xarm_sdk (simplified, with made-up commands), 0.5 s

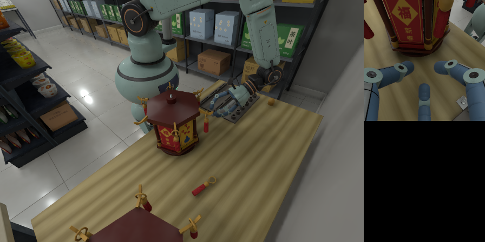R 360 -15 88, -54 -65 -54, -48 76 -45, 34, tips 0 -25 147, 21 12 147, -22 12 146. Base. Camera 592 -515 562, -47 55 -69, 80 59 -8
arm.set_servo_cartesian([359.7, -15.0, 88.2, -140.3, -45.8, -178.7])
arm.set_gripper_position(203)
arm.move_thumb(0.0, -25.3, 146.7)
arm.move_index(21.2, 12.1, 146.8)
arm.move_middle(-21.8, 12.5, 146.5)
base.move(0.0, 0.0, 0.0)

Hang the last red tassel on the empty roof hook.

arm.set_servo_cartesian([443.9, -83.1, 64.0, -149.6, -19.6, -207.1])
arm.move_thumb(0.0, -25.6, 146.7)
arm.move_index(21.6, 12.2, 146.9)
arm.move_middle(-21.7, 12.3, 146.5)
base.move(0.0, -0.1, 0.0)
